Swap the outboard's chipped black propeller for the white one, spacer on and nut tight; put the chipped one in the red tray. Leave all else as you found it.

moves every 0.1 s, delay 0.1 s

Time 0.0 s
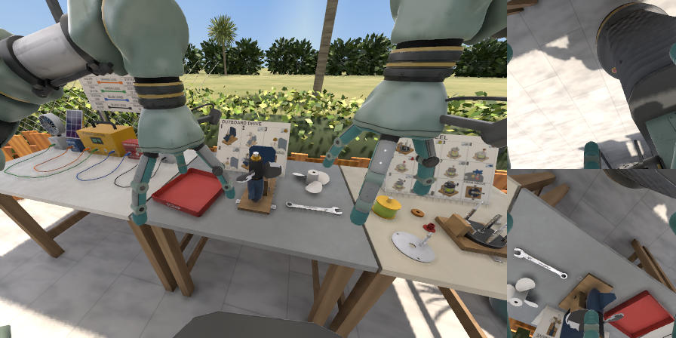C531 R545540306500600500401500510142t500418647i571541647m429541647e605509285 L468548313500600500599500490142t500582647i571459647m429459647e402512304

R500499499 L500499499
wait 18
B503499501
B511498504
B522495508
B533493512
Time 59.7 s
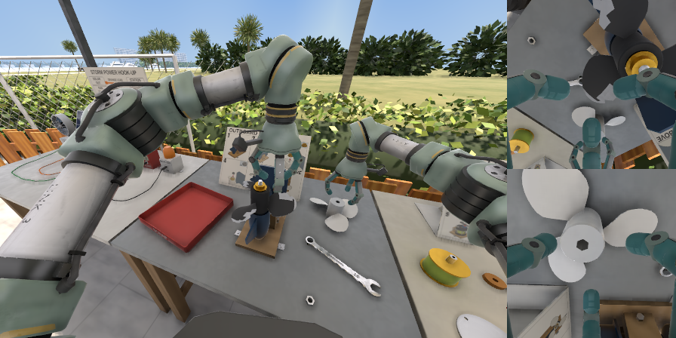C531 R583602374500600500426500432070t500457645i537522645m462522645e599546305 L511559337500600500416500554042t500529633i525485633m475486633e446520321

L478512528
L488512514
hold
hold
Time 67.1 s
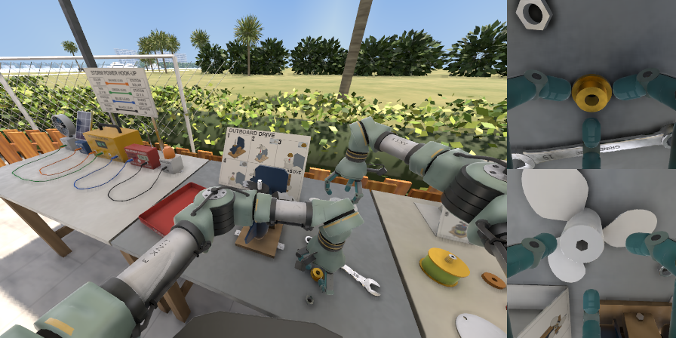C531 R582602374500600500426500432070t500457645i537522645m462522645e598546305 L547630318500600501416500554041t500529633i524486632m475486633e476571323

L498470499t500503500i504498501m497498501
L497450501t500506506i511494511m489494511
L495441501t500513512i512493513m488493513
L494434501t500510511
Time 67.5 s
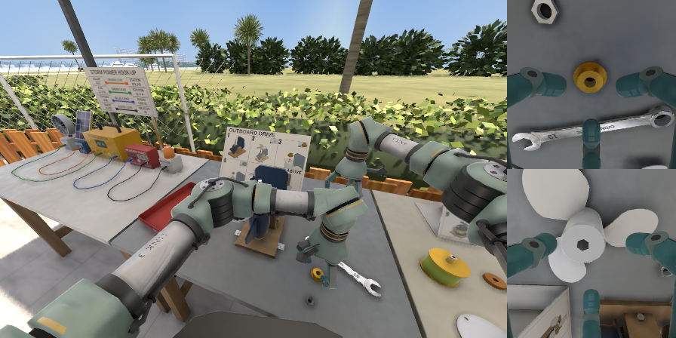C531 R582602374500600500426500432070t500457645i537522645m462522645e598545304 L546620318500600500416500554054t500533636i531482639m469482639e476565323

L493432502
L493431503t500502502
L493431504
L492431504
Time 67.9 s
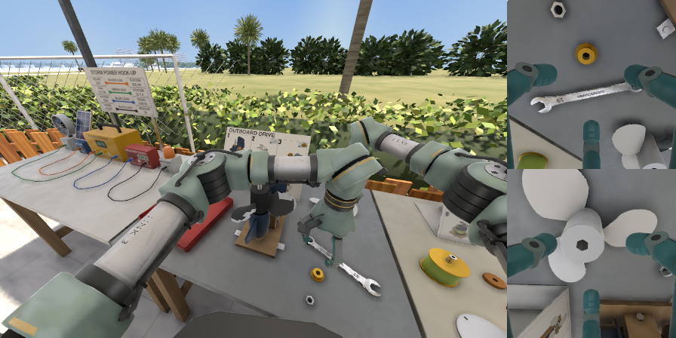C531 R583602374500600500426500432070t500457645i537522645m462522645e599545305 L544596319500600500416500554069t500542646i537479645m463478646e475549324

L489432506t500501500e495454491
L482436511e488458492
L473442517
L462454525
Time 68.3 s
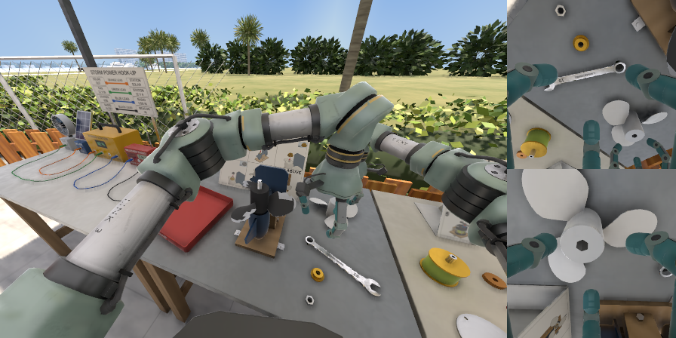C531 R582601374500600500426500432070t500457645i537522645m462522645e598545305 L540573322500600500416500554070t500543645i537479645m463478646e472531321

L453466531
L447477535
L445482537
L446489536
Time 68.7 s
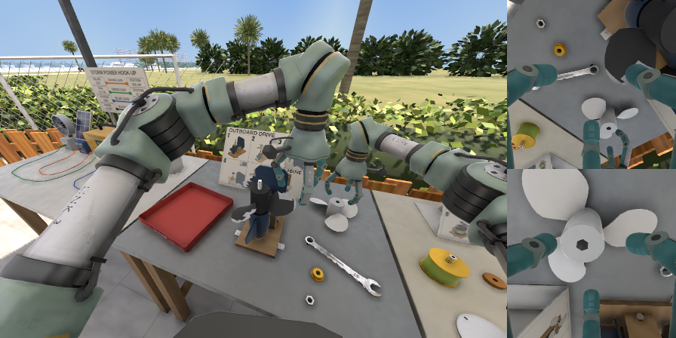C531 R582602374500600500426500432070t500457645i537522645m462522645e599545305 L524561333500600500416500554070t500543645i537479645m463478646e459522320

L449494534
L458502527
L468507520
L482507511
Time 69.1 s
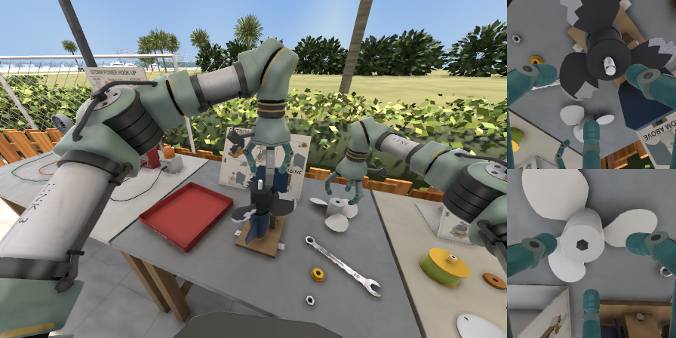C531 R583602374500600500426500432070t500457645i537522645m462522645e599546304 L508560345500600500416500554070t500543645i537479645m463478646e445519321

hold
L498500500
hold
hold
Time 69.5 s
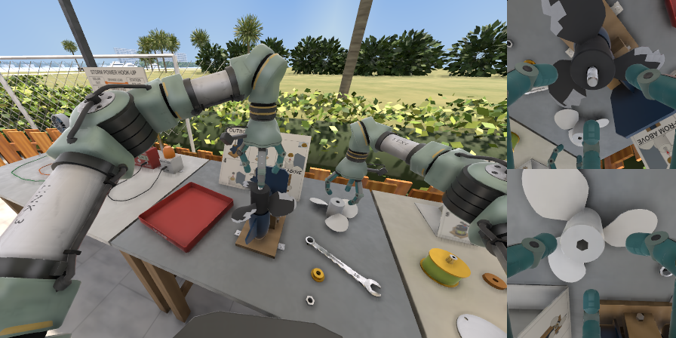C531 R583602374500600500426500432070t500457645i537522645m462522645e599546304 L505561347500600500416500554070t500543645i537479645m463478646e441521321

L498511498
L497522499
L496531499
L497530499
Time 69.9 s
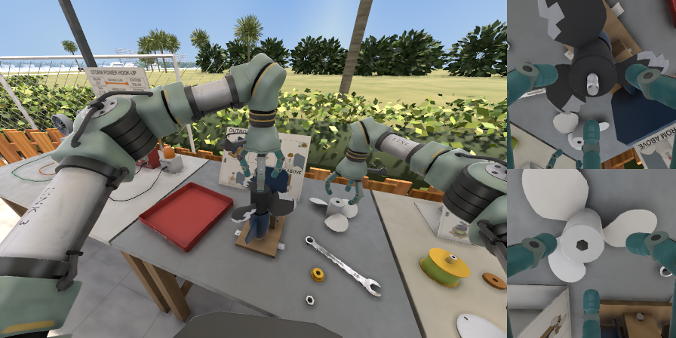C531 R583602374500600500426500432070t500457645i537522645m462522645e599545305 L504566347500600500416500554070t500543645i537479645m463478646e441523322

L498528498
L499524498
L499516498
hold
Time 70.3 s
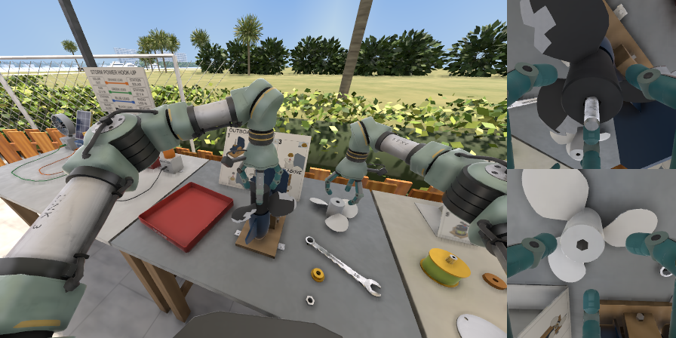C531 R583602374500600500426500432070t500457645i537522645m462522645e599546304 L504576347500600500416500554070t500543645i537479645m463478646e438530325

hold
Lt500496496i496502495m504502495
Lt500492492i490506487m510506487
Lt500488488i490506488m510506488
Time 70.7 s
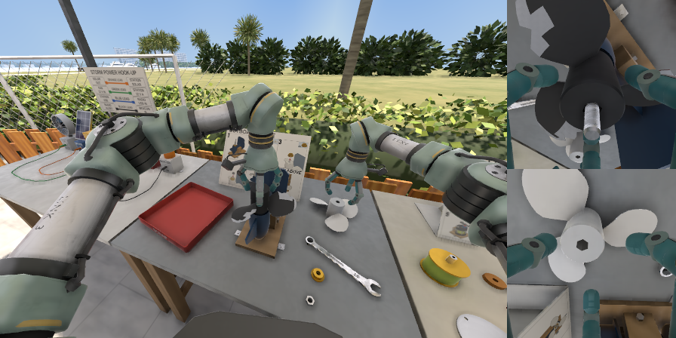C531 R583602374500600500426500432070t500457645i537522645m462522645e599545304 L504578347500600500416500554064t500541643i535480643m465480643e438532325

Lt500489491i494504494m506504494
Lt500492498i496502503m505503502
Lt500488500i484509498m518510497
Lt500479494i472516487m529517487
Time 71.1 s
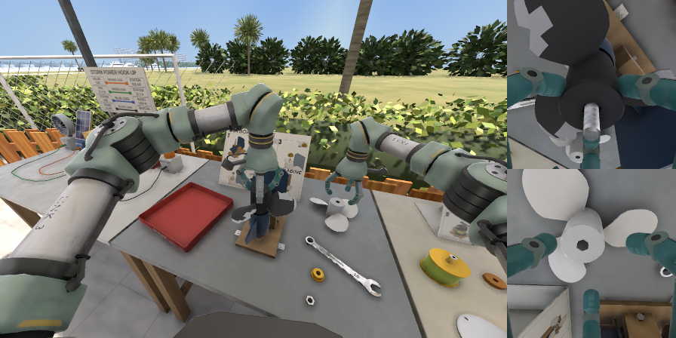C531 R583602374500600500426500432070t500457645i537522645m462522645e599546304 L504577347500600500416500554050t500532637i528484637m470483637e438532325

Lt500477490i470517481m531518481
Li471516481
Li471516482m531517481
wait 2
L499494499e503502501
L499488499
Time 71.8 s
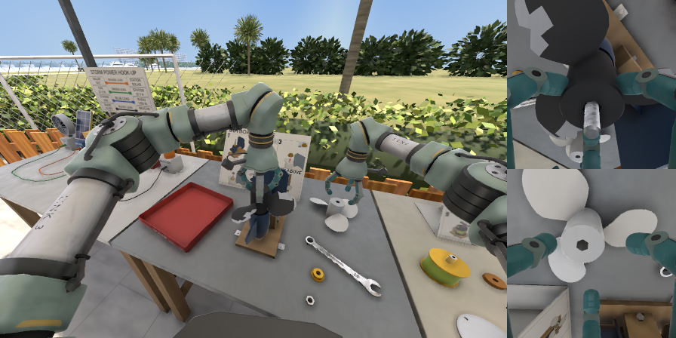C531 R583602374500600500426500432070t500457645i537522645m462522645e599546304 L504577347500600500416500554047t500532639i527485638m472484638e438532325

L499481499
L499474498
L499465498
L499458499i470515481
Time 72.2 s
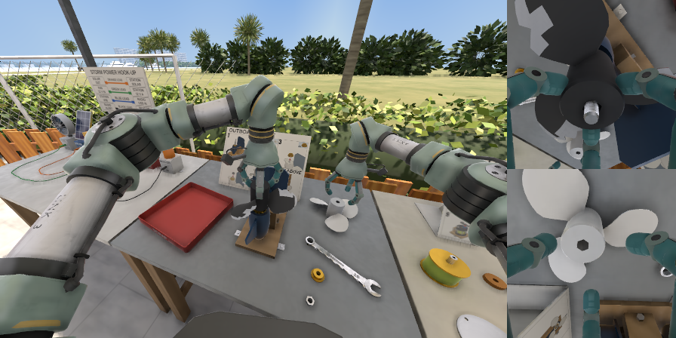C531 R583602374500600500426500432070t500457645i537522645m462522645e599546304 L504573347500600500416500554047t500532639i527485638m472484638e439530324

L499452499
L499451499
L499454498
L499459498
